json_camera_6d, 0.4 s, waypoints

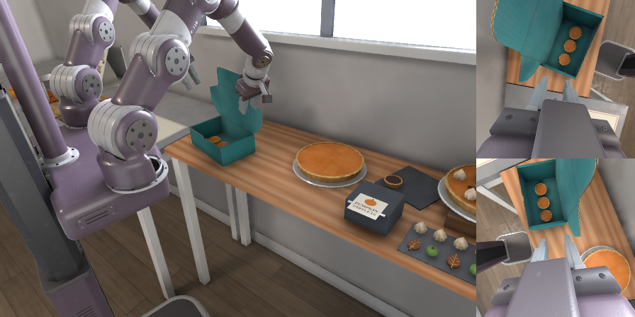R 33 -170 1104, -11 52 84, 82 -44 38, 34. L -176 -290 1310, 46 82 35, -65 58 -49, 34. Base. Camera 675, -9 -84 -53
{"right": {"position": [0.033, -0.170, 1.104], "rotation": [-0.567, -0.732, 0.377, 0.816, -0.437, 0.380], "gripper": 0.034}, "left": {"position": [-0.176, -0.290, 1.310], "rotation": [0.605, 0.002, -0.796, -0.651, 0.577, -0.493], "gripper": 0.034}, "base": [0.000, 0.000, 0.000]}

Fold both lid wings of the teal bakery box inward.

{"right": {"position": [0.067, -0.188, 1.145], "rotation": [-0.558, -0.753, 0.348, 0.810, -0.403, 0.426], "gripper": 0.034}, "left": {"position": [-0.133, -0.314, 1.362], "rotation": [0.500, -0.091, -0.861, -0.757, 0.436, -0.486], "gripper": 0.034}, "base": [0.000, 0.000, 0.000]}
